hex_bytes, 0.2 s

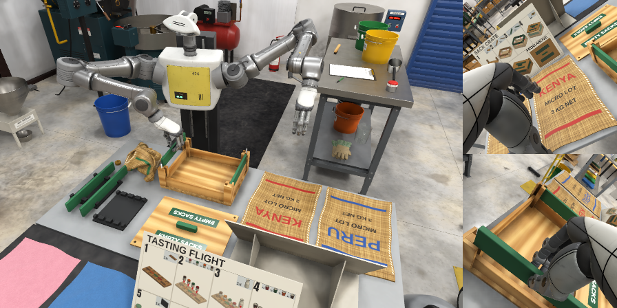R -230 778 1092, -4 100 3, 97 4 -23, 5, tips 17 39 134, 25 60 136, 7 59 136, -11 57 131. L 289 645 1078, -1 100 0, 27 0 96, 104, tips 9 10 133, 25 -112 135, 6 -113 135, -11 -113 131. Base. Camera 918, 1 60 80, 100 -2 0

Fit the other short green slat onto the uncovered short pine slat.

8007F980C800800800FFF800800800800800800800800800800800800800800800800800800000800800800800800800800800800800800800800800800
